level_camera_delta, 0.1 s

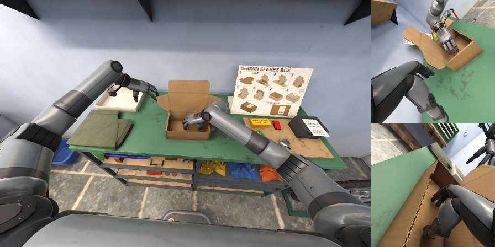R 44 589 461, 0 98 19, -98 -3 17, 65, tips 15 7 123, 27 89 125, 6 86 124, -16 86 121. L -222 450 565, 4 97 26, -99 8 -13, 96, tips 17 13 122, 29 -102 125, 6 -107 125, -18 -106 121. Base. Head 4 50. Camera 608, 0 76 64, 100 0 0

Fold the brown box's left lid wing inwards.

R504520500498500498498t502503500i500498500m500500500r500500500 L515503498500500500500t500500500i500496499m500500499r500500500 B500500500
